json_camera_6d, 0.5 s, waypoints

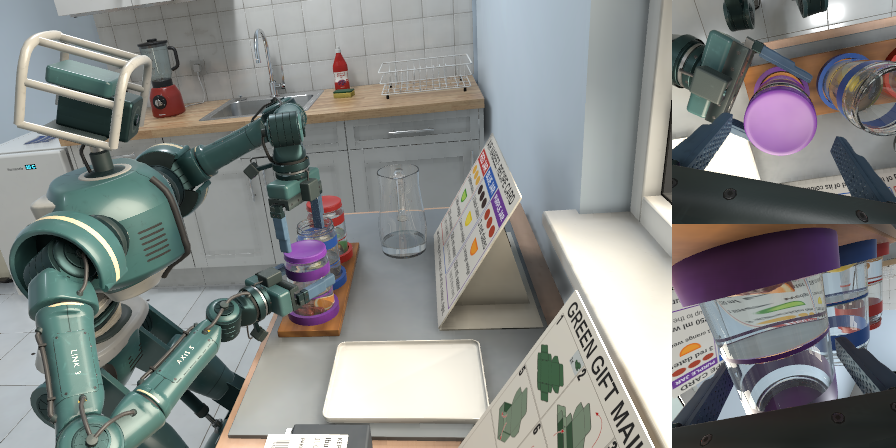R -53 98 1114, 71 -36 60, -69 -21 69, 104. L -65 19 1081, 13 91 39, 52 -40 76, 104. Base. Camera 637, -12 -91 -39
{"right": {"position": [-0.053, 0.098, 1.114], "rotation": [0.122, 0.911, 0.393, -0.689, -0.207, 0.694], "gripper": 0.104}, "left": {"position": [-0.065, 0.019, 1.081], "rotation": [-0.845, -0.108, 0.524, 0.520, -0.399, 0.755], "gripper": 0.104}, "base": [0.000, 0.000, 0.000]}

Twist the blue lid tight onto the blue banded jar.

{"right": {"position": [-0.067, 0.012, 1.069], "rotation": [0.123, 0.912, 0.392, -0.688, -0.206, 0.695], "gripper": 0.104}, "left": {"position": [-0.054, -0.054, 1.158], "rotation": [-0.979, 0.186, 0.084, 0.012, -0.357, 0.934], "gripper": 0.104}, "base": [0.000, 0.000, 0.000]}
